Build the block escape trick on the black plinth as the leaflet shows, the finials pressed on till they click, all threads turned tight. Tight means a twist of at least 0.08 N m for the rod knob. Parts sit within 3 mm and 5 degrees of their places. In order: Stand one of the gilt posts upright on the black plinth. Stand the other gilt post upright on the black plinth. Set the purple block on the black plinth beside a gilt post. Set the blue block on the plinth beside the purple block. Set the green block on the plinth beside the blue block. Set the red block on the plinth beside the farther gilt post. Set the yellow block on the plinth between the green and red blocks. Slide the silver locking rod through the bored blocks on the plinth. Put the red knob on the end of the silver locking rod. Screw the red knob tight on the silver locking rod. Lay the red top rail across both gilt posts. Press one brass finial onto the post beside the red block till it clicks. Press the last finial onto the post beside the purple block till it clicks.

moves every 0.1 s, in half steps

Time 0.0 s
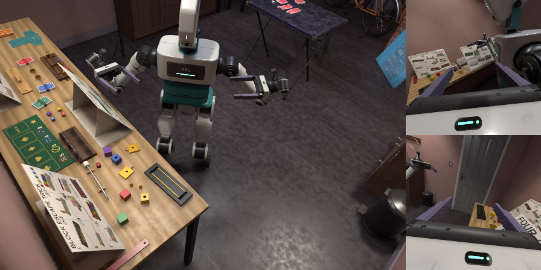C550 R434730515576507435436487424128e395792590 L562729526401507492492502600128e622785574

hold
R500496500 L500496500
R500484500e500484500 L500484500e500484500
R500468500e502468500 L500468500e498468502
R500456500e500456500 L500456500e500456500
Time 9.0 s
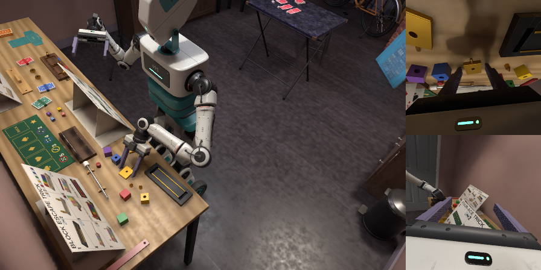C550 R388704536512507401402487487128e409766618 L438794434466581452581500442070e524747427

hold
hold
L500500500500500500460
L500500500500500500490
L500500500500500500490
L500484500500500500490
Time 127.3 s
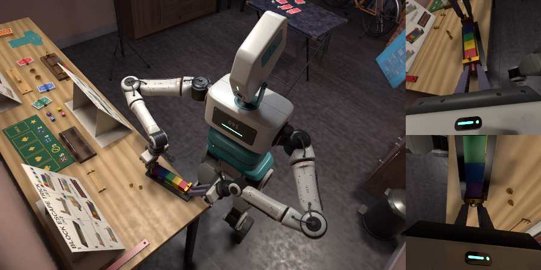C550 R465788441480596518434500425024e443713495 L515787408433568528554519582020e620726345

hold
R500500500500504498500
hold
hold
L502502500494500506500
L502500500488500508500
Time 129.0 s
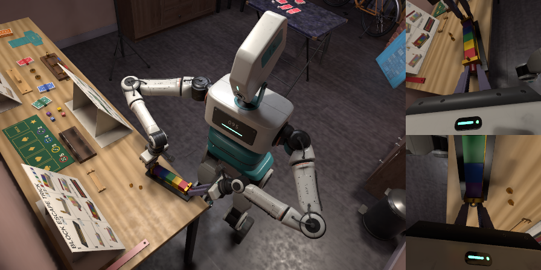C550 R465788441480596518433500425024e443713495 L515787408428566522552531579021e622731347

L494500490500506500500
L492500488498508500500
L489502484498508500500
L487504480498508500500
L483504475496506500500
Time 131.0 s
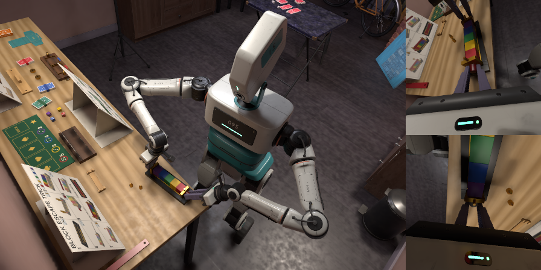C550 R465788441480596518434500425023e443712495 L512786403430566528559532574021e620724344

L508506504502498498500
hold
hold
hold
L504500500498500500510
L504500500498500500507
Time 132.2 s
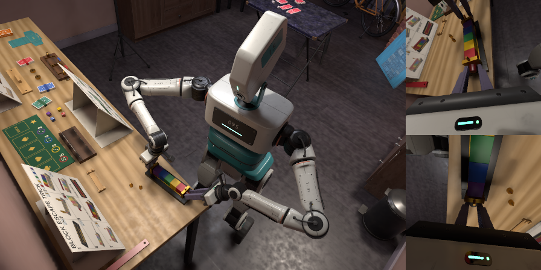C550 R465788442480596518434500425023e443712495 L513787403430566527559532574027e621725345

L502504502517500487500
L504504502531500473500
L502500500533500471500
L500498498531500475500e472468497
L498498500531500475500e490516502
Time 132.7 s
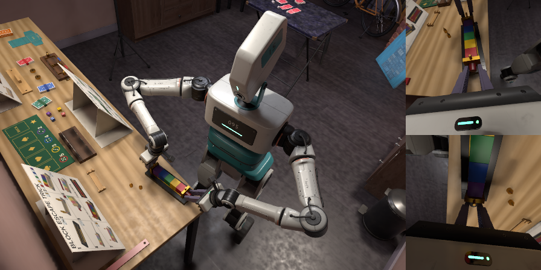C550 R465788442480596518434500425023e443713495 L513787403443570543562502578028e615714343

L500498504533500473500
L502496506533500475500
L500496504523500485500
hold
R500500500
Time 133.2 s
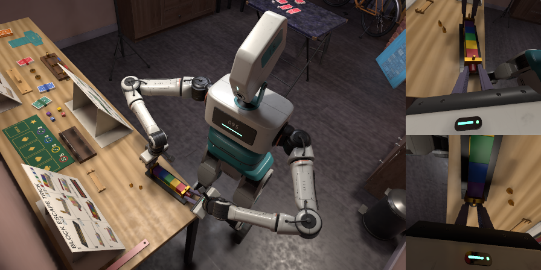C550 R465788441480596518434500425023e443712495 L513787404455567559560474576028e613721344

hold
hold
L498500500500500500473
L498498498
hold
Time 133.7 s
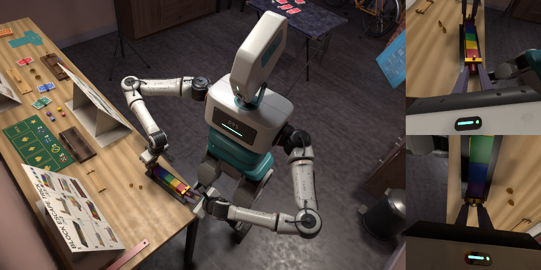C550 R465788441480596518434500425023e443713495 L513787403455567559560474576028e612721344

L500500498500500502500
L500502498488500510500
L500502500475500517500
L500502500471500521500
L500500500473500521500
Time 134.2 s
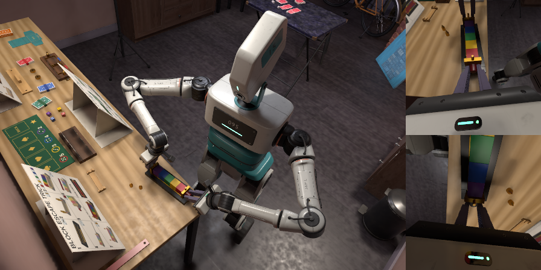C550 R465788441480596518434500425023e443713495 L513787403446570547562495579021e614717343

L500498500483502513500
hold
hold
hold
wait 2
L502502500492500508500
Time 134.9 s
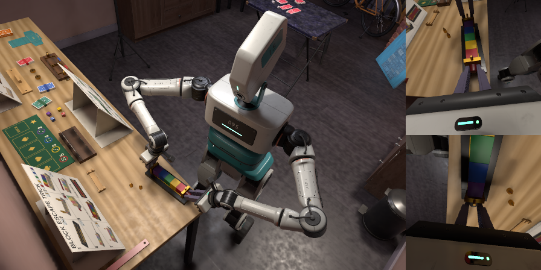C550 R465788441480596518434500425023e443713495 L512787403443570544562501578021e615715343

L502502500486500511500
L500498500490500508500
L500498500
hold
hold
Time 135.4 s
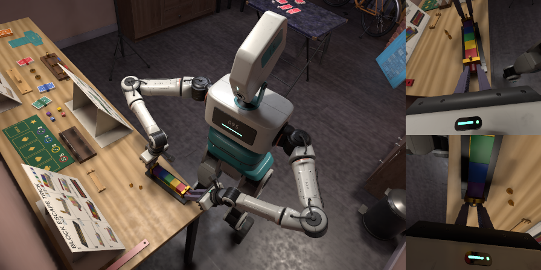C550 R465788441480596518434500425023e443713495 L513787403440569539562510578021e616715343

L500500500494500506500
L500500500490500510500
hold
L500500500498500502500
L500500500
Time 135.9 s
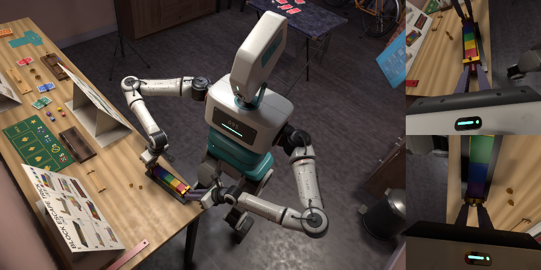C550 R465788441480596518434500425023e443713495 L512787403436568536561517577021e617718343

hold
hold
hold
L500500500494502506500
L500500500488500510500
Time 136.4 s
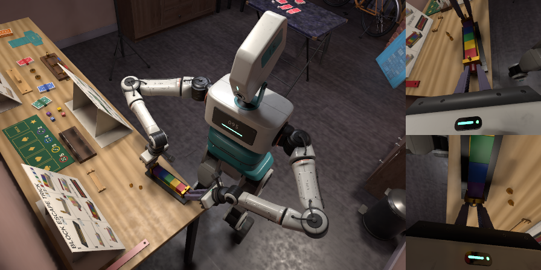C550 R465788441480596518434500425023e443713495 L512787403435568534561521576021e618718343

hold
hold
hold
hold
L500498500498500502510
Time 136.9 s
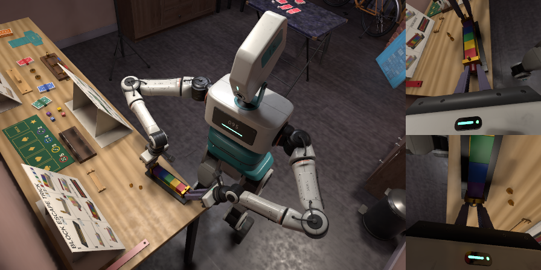C550 R465788441480596518434500425023e443713495 L513787403434568532561523576021e619721344

L500498500498500502507
hold
L500502500500500500500
hold
hold
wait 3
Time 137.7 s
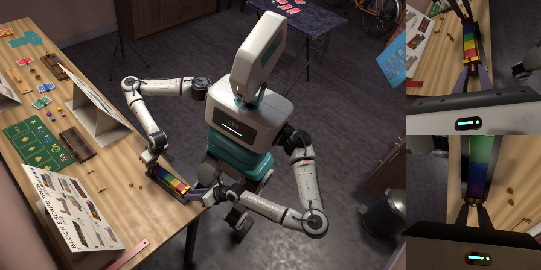C550 R465788441480596518434500425023e443713495 L513787403433568532560524576028e619721344

L502498500512500490500
L502496500525500479500
L498496496529500477500e474460495
L498498498531500477500e490502500
L500498502533500475500e498538504
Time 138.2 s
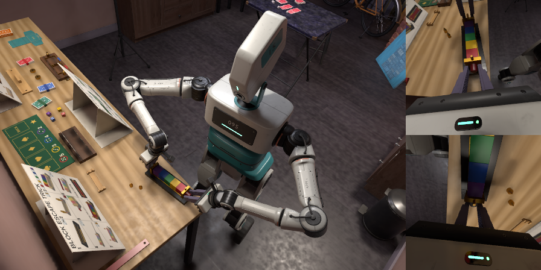C550 R465788441480596518434500425023e443713495 L512786403445570546562498578028e615715343

L500498504535500471500
L500498502535500471500
L500498502527500479500
L500500502516500489500
L500500502
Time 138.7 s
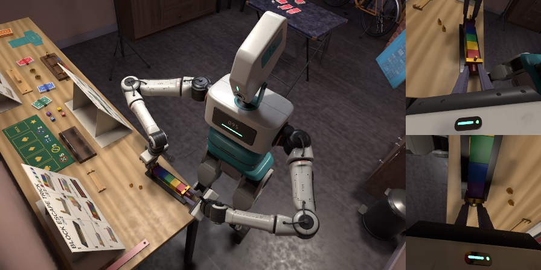C550 R465788441480596518434500425023e443713495 L512786403459565564558465573028e611723344

L500500500502500500500
hold
hold
L500500500500500500473
hold
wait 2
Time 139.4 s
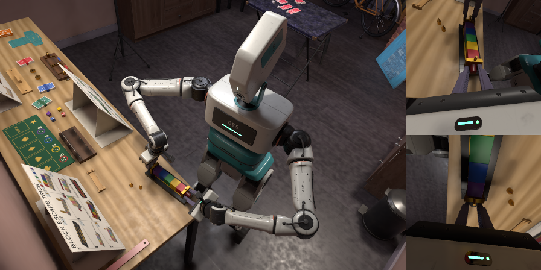C550 R465788441480596518434500425023e443713495 L512786403459565565558464573021e611724344

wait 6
L500498502
hold
hold
hold
L500500500492500508500
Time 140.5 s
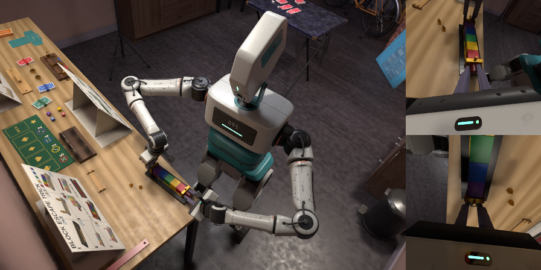C550 R465788442480596518434500425023e443713495 L512786403459565565558464573021e611724344

L500502500481500513500
L500502500475500519500
L500500500471500523500
L502502500471500523500
L500502500471500521500
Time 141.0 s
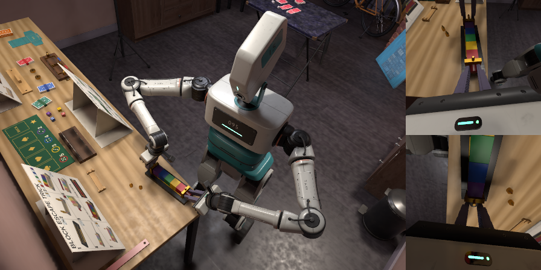C550 R465788441480596518434500425024e443713495 L512786403447569549562492578021e615718343

L502502500471502521500
L502502500471502523500
L500502500473502521500
L500502500475502519500
L500502500484500511500
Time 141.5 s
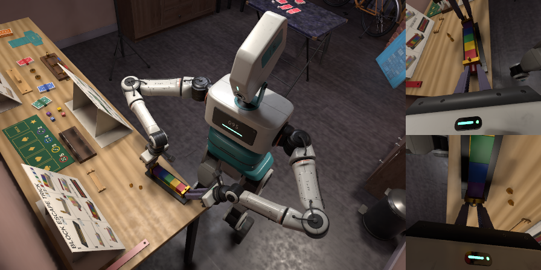C550 R465788441480596518434500425023e443713495 L513786404433567532561524576021e619721344

hold
hold
hold
R500500500500500500510 L498502500500500500510
R500500500500500500509 L498502500500500500504
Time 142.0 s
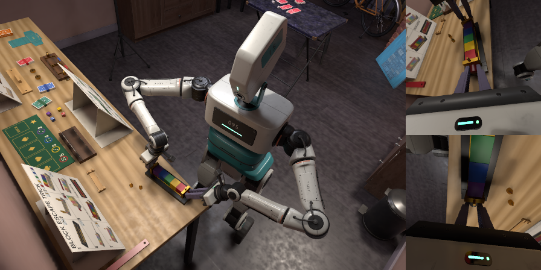C550 R465788441479596518434500425023e443713495 L513786404432567530560527576020e620722344

hold
hold
hold
hold
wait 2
R502470498 L512472496500500500524e512474496
